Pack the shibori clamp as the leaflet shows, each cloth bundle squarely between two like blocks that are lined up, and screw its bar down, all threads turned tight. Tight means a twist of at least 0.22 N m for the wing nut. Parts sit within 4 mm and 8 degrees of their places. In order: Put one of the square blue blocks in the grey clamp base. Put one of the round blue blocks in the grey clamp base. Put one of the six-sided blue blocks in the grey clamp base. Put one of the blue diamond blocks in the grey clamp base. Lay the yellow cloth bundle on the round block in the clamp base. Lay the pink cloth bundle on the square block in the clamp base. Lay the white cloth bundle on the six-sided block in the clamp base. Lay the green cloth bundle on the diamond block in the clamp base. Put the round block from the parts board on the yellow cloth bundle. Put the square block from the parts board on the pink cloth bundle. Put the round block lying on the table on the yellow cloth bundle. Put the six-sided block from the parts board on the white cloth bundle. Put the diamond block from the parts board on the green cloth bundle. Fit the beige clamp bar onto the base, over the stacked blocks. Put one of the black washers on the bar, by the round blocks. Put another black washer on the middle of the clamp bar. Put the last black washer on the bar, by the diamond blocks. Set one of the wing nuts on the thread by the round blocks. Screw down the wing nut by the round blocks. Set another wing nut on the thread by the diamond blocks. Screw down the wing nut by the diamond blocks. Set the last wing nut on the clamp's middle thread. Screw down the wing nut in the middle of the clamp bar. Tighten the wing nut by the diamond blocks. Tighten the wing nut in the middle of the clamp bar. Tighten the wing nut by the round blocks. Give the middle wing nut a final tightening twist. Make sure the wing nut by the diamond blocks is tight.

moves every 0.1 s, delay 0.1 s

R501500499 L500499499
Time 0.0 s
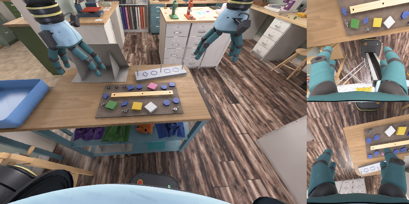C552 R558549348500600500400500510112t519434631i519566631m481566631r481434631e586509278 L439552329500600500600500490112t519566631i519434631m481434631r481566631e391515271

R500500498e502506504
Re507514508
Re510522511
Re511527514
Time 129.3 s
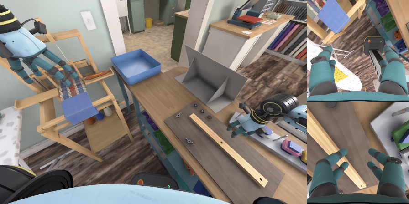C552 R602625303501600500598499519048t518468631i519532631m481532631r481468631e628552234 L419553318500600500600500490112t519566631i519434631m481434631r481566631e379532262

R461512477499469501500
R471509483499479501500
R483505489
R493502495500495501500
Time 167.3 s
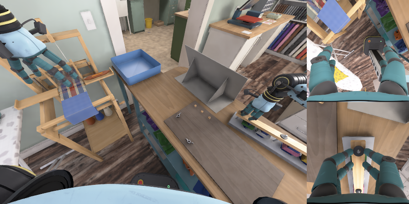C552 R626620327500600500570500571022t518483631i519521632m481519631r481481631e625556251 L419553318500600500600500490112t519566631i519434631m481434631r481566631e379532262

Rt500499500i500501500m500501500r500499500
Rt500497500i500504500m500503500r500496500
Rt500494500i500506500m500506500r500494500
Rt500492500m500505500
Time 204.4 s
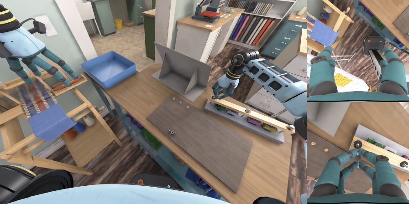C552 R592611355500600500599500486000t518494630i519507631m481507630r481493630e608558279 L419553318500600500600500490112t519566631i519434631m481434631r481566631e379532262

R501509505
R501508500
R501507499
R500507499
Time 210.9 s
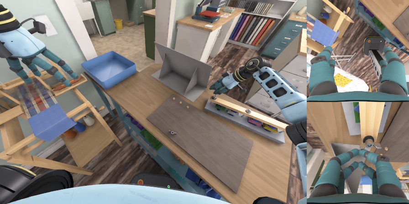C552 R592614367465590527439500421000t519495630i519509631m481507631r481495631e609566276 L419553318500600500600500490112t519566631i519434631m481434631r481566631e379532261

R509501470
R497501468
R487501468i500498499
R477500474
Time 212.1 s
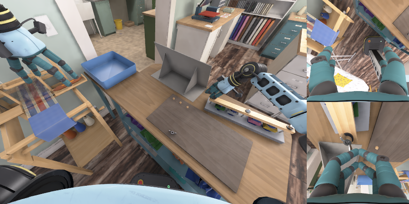C552 R583614360465590526439500421000t519496629i519507630m481507630r481496630e614568269 L419553318500600500600500490112t519566631i519434631m481434631r481566631e379532262

R504500501m500499499r500501499
Rm500498499
Rt500502499i500494497m500494497r500506497
Rt500507496i500486493m500486493r500514492
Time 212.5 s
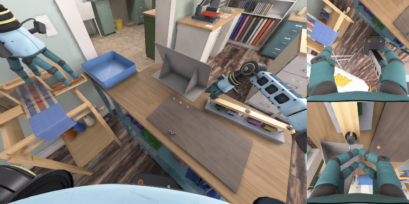C552 R584614361465590527439500421000t519495629i519509630m481508630r481495630e613568270 L419553318500600500600500490112t519566631i519434631m481434631r481566631e379532262

Rt500512493i500479488m500479488r500521487
Rt500506497i500488494m500488494r500512493
Rt500495503i500505502m500503502r500497502
R503499503t500494503r500496502
R507500512
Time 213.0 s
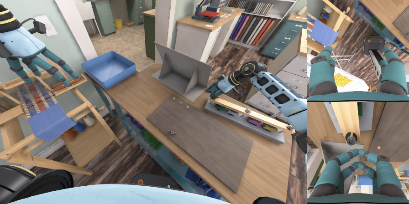C552 R584614361465590527439500421000t519496629i519507629m481507629r481496629e613568270 L419553318500600500600500490112t519566631i519434631m481434631r481566631e379532262

R513500519t500497501i500501501m500500501
R520501521t500498501i500499500m500498500r500500501
R525501514t500499501i500498500m500497500r500501500
R528500503t500499500i500498499m500497498r500503498
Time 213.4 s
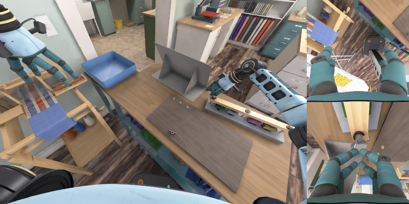C551 R586614365465590527439500421001t519494630i519512631m481509631r481492631e610567275 L419553318500600500600500490112t519566631i519434631m481434631r481566631e379532262

R525499490t500507496i500488494m500488493r500512493
R520499479t500513493i500478488m500480488r500520488
R511500473t500513493i500476487m500479487r500521487
R501501469t500508496i500485492m500484491r500516491
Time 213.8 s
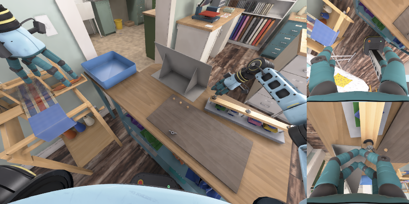C552 R594614366465590527439500421000t519496629i519509630m481506630r481494630e611567273 L419553318500600500600500490112t519566631i519434631m481434631r481566631e379532261

R491501469t500501500i500495498m500494497r500507497
R481501471t500497501i500502500m500501500r500500499
R474500479
R470499489
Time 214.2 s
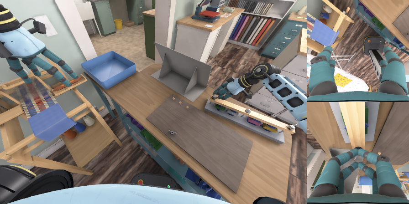C552 R594614357466590527439501421000t519495630i519507629m481507630r481494630e617567265 L419553318500600500600500490112t519566631i519434631m481434631r481566631e379532261

R471499501t500502499i500497499m500495498r500505498
R475500511t500510496i500487494m500486493r500513493
R482500520t500514493i500481490m500480488r500520489
R492500526
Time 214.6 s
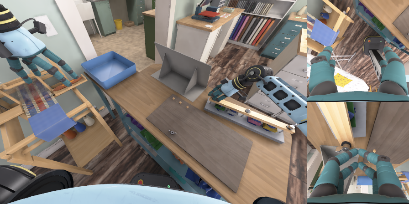C552 R585614355465590527439500421000t519495629i519507629m481506629r481494629e617568265 L419553318500600500600500490112t519566631i519434631m481434631r481566631e379532262

R504499529t499505497i500491495m500490494r500510494
R513500528t499498501i500501500m500501500r500499500
R521500523t500496501i500502500m500502500r500498500
R527501515
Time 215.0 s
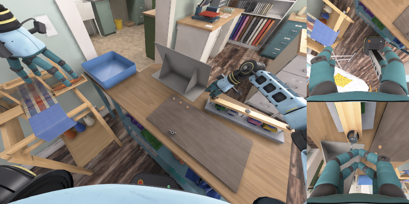C552 R584614363465590526439500421000t519496628i519507629m481506629r481495629e611568273 L419553318500600500600500490112t519566631i519434631m481434631r481566631e379532262

R529500504t500500499i500497498m500497498r500504498
R527499493t500508496i500488494m500488493r500512493
R522499483t500513494i500479490m500481489r500519489
R515500475r500517490
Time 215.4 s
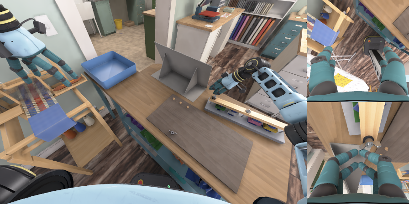C552 R593614367465590527439500421000t519495628i519509628m481507628r481495628e609567275 L419553318500600500600500490112t519566631i519434631m481434631r481566631e379532261

R506501471t500505498i500491496m500491496r500508496
R497501469t500498501i500502501m500501501r500498501
R489501474t500497501i500503501m500503501r500497501
R486500482i500503501
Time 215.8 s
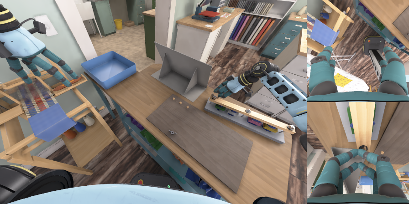C552 R596614360466590527439501421000t519494629i519506628m481507628r481494628e615567268 L419553318500600500600500490112t519566631i519434631m481434631r481566631e379532261

R488500491i500503501
R493499498t500503499i500499499m500496498r500504498
R498496502498500499500t500509496i500490495m500486494r500514494
R501489504496500496500t500513493i500484490m500479489r500520489
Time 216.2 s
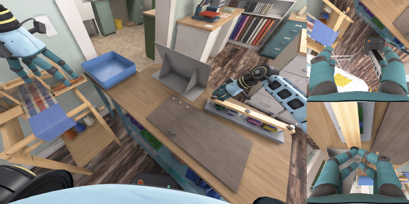C552 R592615356466590527439500421000t519492629i519507628m481509629r481492629e617567264 L419553318500600500600500490112t519566631i519434631m481434631r481566631e379532262

R501486504493500491500t500509495i500486493m500484492r500516492
R500488504490500487500t500499499i500498498m500496498r500503498
R499493504487500483500t500488502i500510502m500510502r500489502
R498498504486500481500t500484503i500515504m500515503r500484503
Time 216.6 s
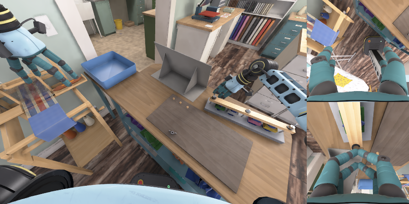C552 R593612357472594521439500421000t519494628i519506627m481506628r481495628e615566269 L419553318500600500600500490112t519566631i519434631m481434631r481566631e379532262

R498501504486500481500t500488503i500513504
R498502503486500481500i500507502m500508502r500492502
R499502501489500485500t500500501
R499501500493500490500t500501500m500500501r500500501
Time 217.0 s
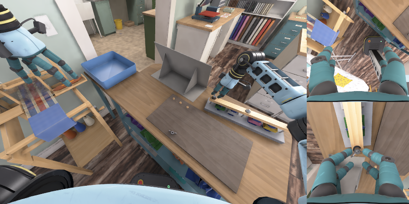C552 R593612358489599508439500421022t519481631i519518631m481519631r481482631e607563279 L419553318500600500600500490112t519566631i519434631m481434631r481566631e379532261

Ri500499500m500499500r500501500
Rt500501500
Rt500501500m500499500r500501500
Ri500499500m500499500r500501500
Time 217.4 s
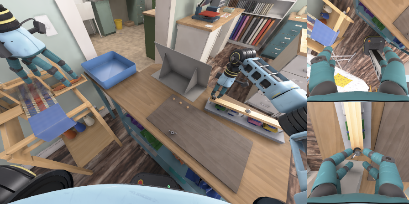C552 R593612358500600500439500421021t519481631i519519631m481519631r481481631e604561282 L419553318500600500600500490112t519566631i519434631m481434631r481566631e379532261

R500498499t500499500i500501500r500500499
R497489496t500499500r500500499
R491482492t500500499i500500501r500501500
R477487481500498500500t500501500i500499500r500500501
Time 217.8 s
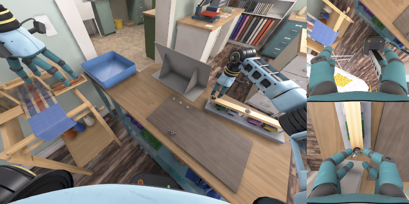C552 R592612358500600500439500421022t519481631i519519631m481519631r481481631e604561282 L419553318500600500600500490112t519566631i519434631m481434631r481566631e379532261

R462498471500497500500i500499500m500499500r500499501
R448511460500495500500t500504499i500494498m500493498r500505498e514508485
R438518453499494500500t500501500i500499500m500499500r500502500
R433522449499492501500
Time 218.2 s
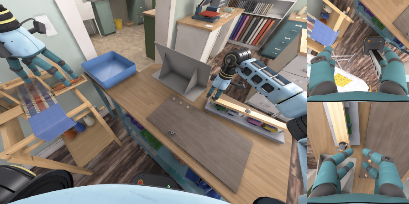C552 R580610350501600501442501419017t519484631i519516631m481516631r481483631e607562278 L419553318500600500600500490112t519566631i519434631m481434631r481566631e379532261

R431524447499491501500
R431524447499491501500m500501500
R430524446499491501500
R430524446499491501500
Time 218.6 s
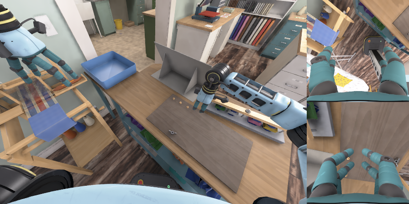C552 R562617336501600501449502414018t519483631i519517631m481517631r481483631e609566275 L419553318500600500600500490112t519566631i519434631m481434631r481566631e379532262

R431523448499492501500
R435521451499493502500
R442519456499494502500
R452515463499495501500
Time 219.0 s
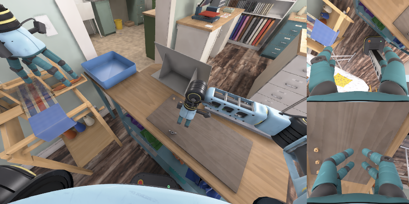C552 R538625318501600501457501410018t519483631i519517631m481517631r481483631e604572278 L419553318500600500600500490112t519566631i519434631m481434631r481566631e379531262

R463513470499496501500
R477507481
hold
R496501496
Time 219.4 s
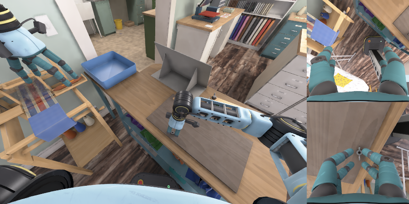C552 R526629309501600500461500408018t519483631i519517631m481517631r481483631e598577281 L419553318500600500600500490112t519566631i519434631m481434631r481566631e380532262

hold
hold
hold
R502508498
R503515498
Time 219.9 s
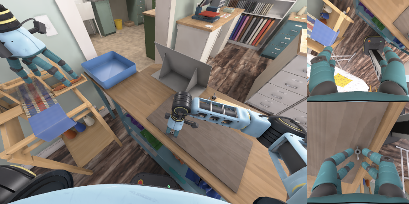C552 R526629309500600500461500408018t519483631i519517631m481517631r481483631e597577282 L419553318500600500600500490112t519566631i519434631m481434631r481566631e380532262

R503520498
R502519499t500505500i500495500m500495500r500506500
R501514499
R500509499t500505500i500495500m500495500
